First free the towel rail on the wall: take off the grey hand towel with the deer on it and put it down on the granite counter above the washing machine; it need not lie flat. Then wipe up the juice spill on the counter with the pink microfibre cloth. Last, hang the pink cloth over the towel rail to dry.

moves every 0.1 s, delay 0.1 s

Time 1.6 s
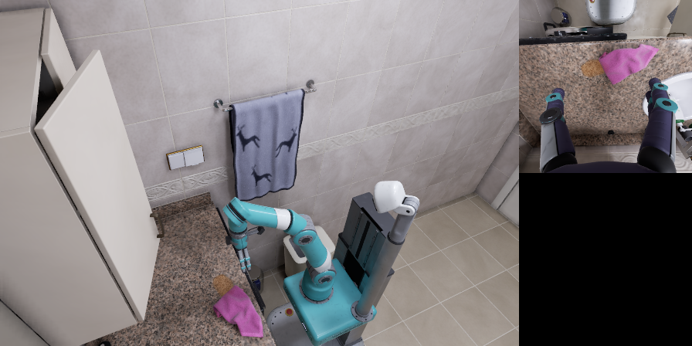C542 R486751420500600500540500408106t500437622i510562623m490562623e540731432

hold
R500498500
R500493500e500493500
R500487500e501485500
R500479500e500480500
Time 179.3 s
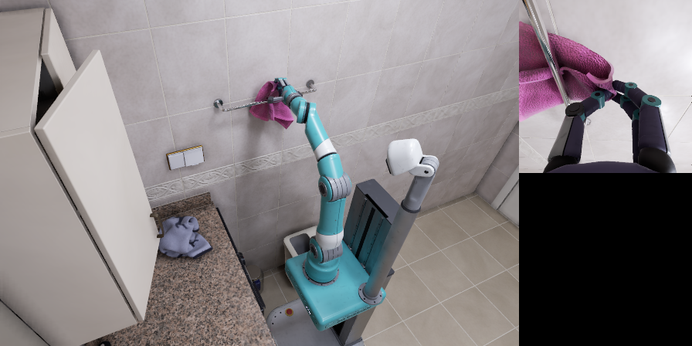C542 R521660545462507592497400507000t500502620i510515621m490512625e565689440

R509524479492500497500
R508526482492500497500
R506528486492500497500
R504529490493500497500t500514492
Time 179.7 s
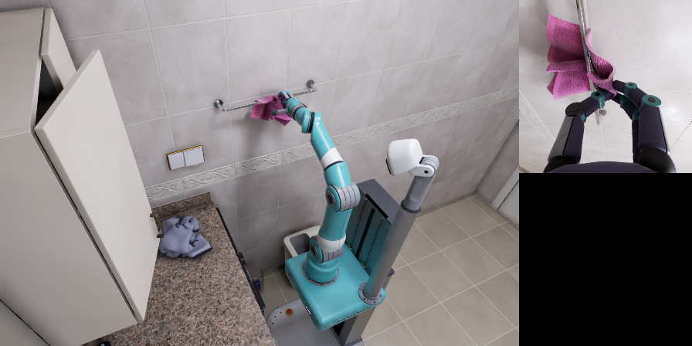C542 R525670537462518591493402517000t500502621i510515621m490512625e568689431

R502530495493500497500
R501529498492500497500
R499528502492500497500
R498526504493500497500
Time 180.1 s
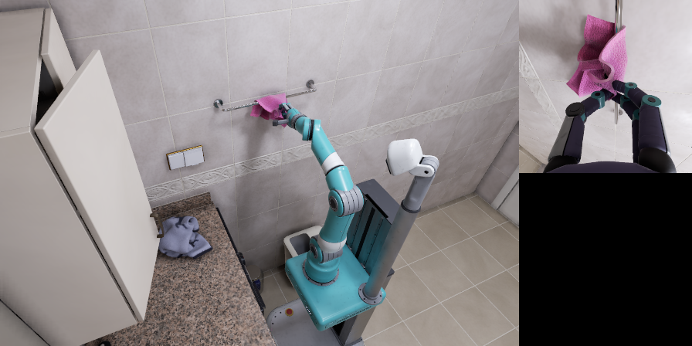C542 R525682536463529588489404527000t500502621i510515621m490512625e569690429

R497524506494500497500
R497523507494500498500
R497521507495500498500
R498518506496500498500
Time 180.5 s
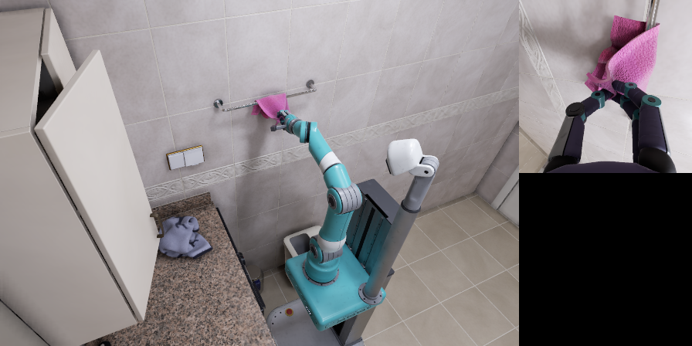C542 R524692539464537586486407534000t500502621i510515621m490512625e568689431

R498511504497500499500
hold
hold
R500500500
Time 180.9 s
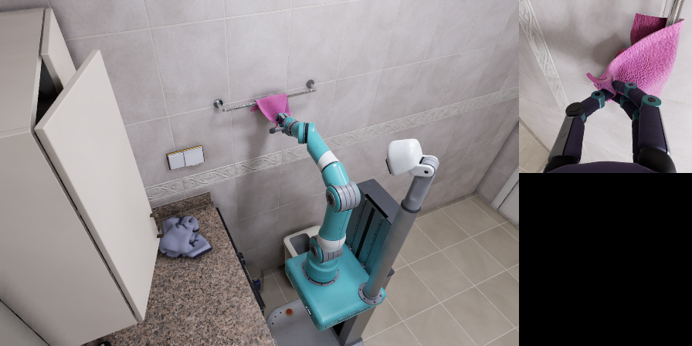C542 R524695540465539585485408536000t500502621i510515621m490512625e568689432

hold
hold
hold
hold
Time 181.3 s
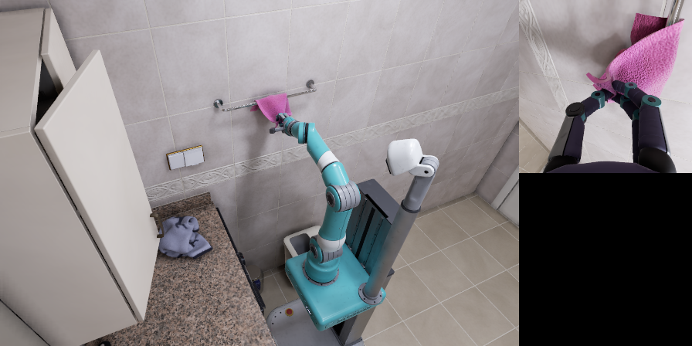C542 R524695540465539585485408536000t500502621i510515621m490512625e568689432

hold
hold
hold
hold
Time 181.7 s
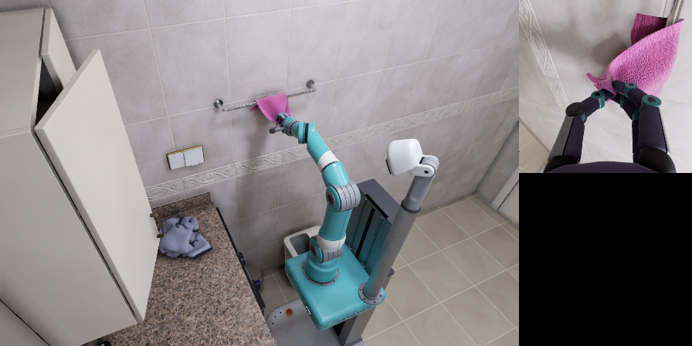C542 R524695540465539585485408536000t500502621i510515621m490512625e568689432

hold
hold
hold
hold
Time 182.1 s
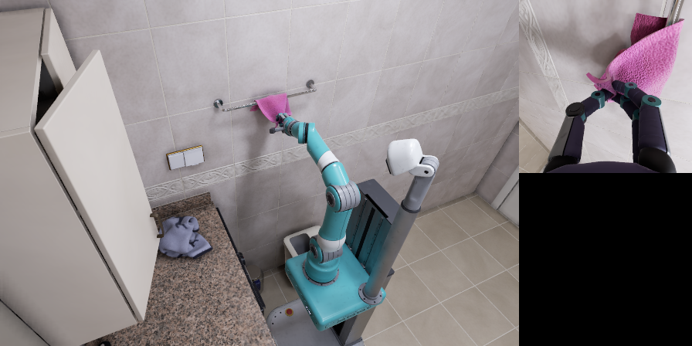C542 R524695540465539585485408536000t500502621i510515621m490512625e568689432

hold
R498505505499500499500
R496510510498500499500t500512493i500495499m500482493
R494513513498500499500t500511494i500496499m500483493
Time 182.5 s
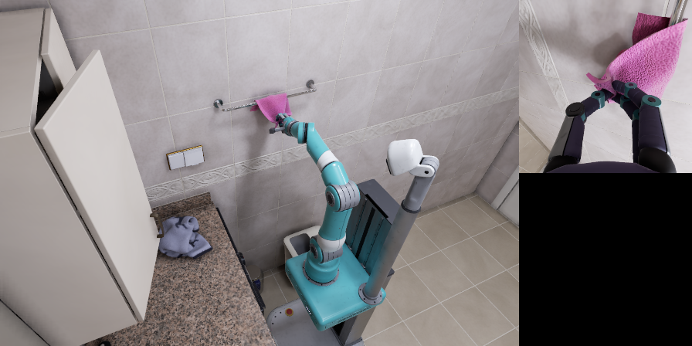C542 R523697541465541584484409538000t500501621i510515622m490512625e567689434

R494512513498500499500t500510495i500497499m500484494
R494511512498500499500t500509495m500485494
R495509512498500500500i500498499
R495509512
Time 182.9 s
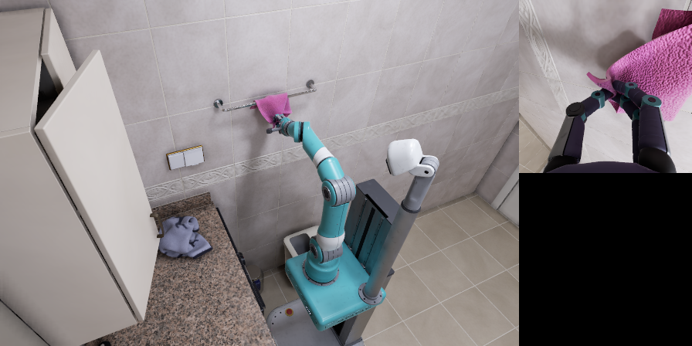C542 R521701546465543583483410540000t500501621i510515622m490512625e565689438

R496507511499500500500t500508496m500486495
R497504507
R498502503
Ri500498500
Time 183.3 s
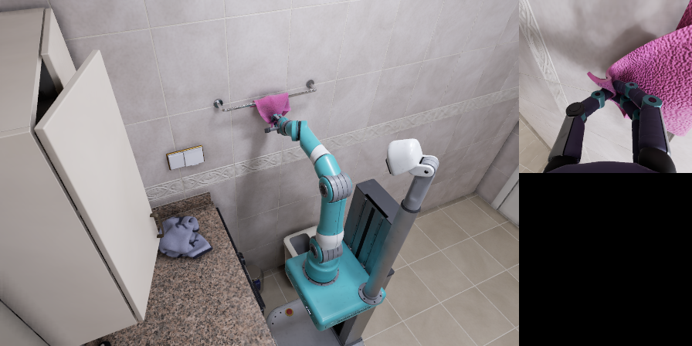C542 R519704550465544583483410541000t500501621i510516622m490512625e564689443

hold
hold
hold
hold
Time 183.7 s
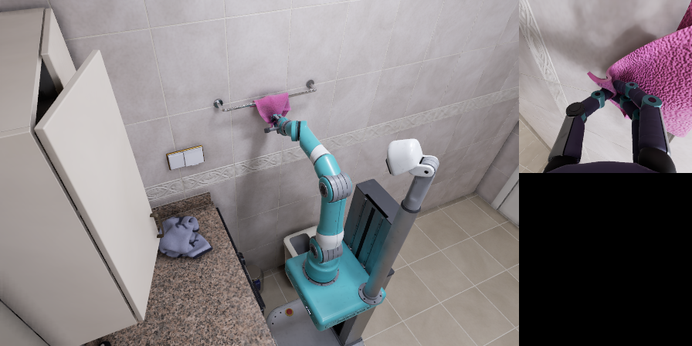C542 R519704550465544583483410541000t500501621i510516622m490512625e564689443

hold
hold
hold
hold
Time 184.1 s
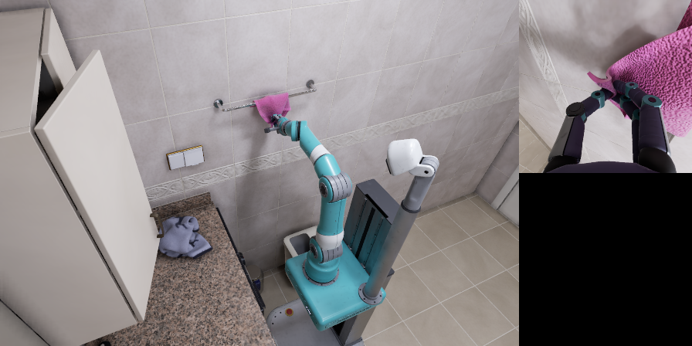C542 R519704550465544583483410541000t500501621i510516622m490512625e564689443

hold
hold
hold
hold
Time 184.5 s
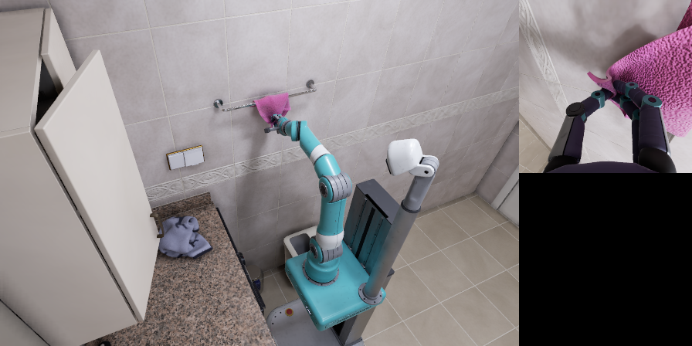C542 R519704550465544583483410541000t500501621i510516622m490512625e564689443

hold
hold
hold
R500498500
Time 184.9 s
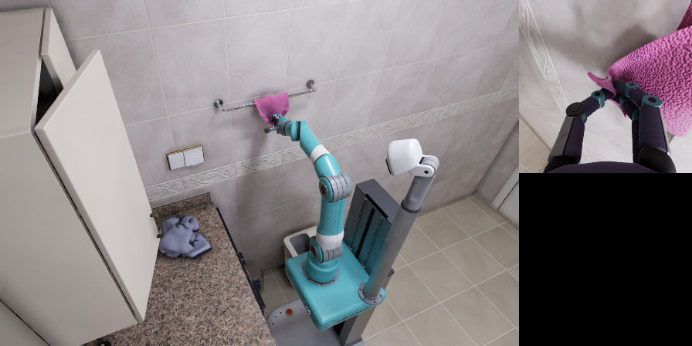C542 R519704550465544583483410541000t500501621i510516622m490512625e564689443

R500495500
R500493500
R500492500
R500493500
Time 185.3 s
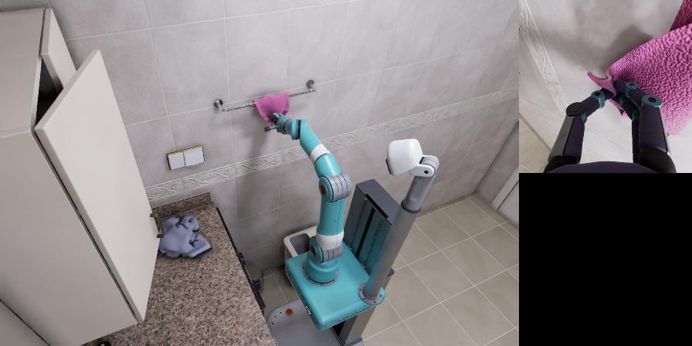C542 R519701550465544583483410541000t500501621i510516622m490512625e563689443

R500493500
R500496500
R500498500
hold
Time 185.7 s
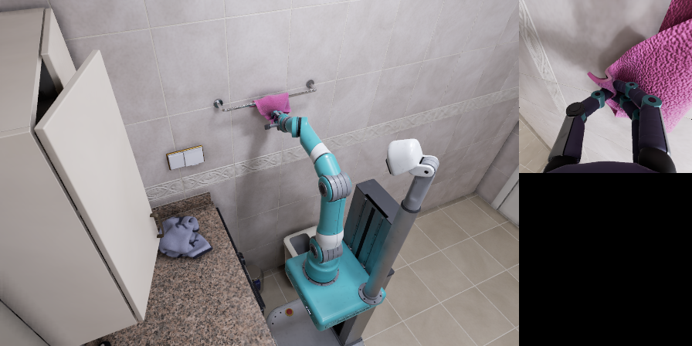C542 R519699550465544583483410541000t500501621i510516622m490512625e563689443

hold
hold
hold
R500502500
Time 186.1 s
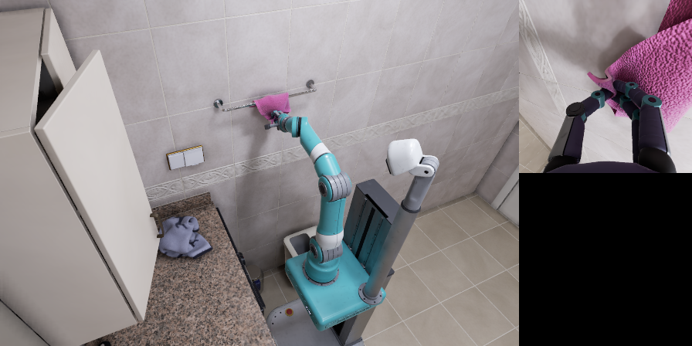C542 R519699550465544583483410541000t500501621i510516622m490512625e563689443

R500505500
R500506500
R500506500
hold
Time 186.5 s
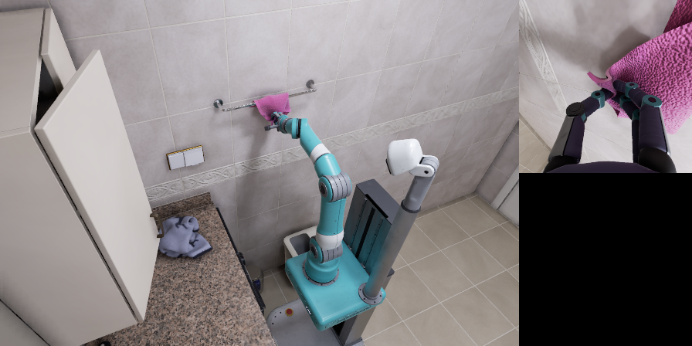C542 R519702550465544583483410541000t500501621i510516622m490512625e563689443

Rt500507496
Rt500500498i500499499m500492496
Rt500487501i500502501m500501498
Rt500478501i500505501m500508498
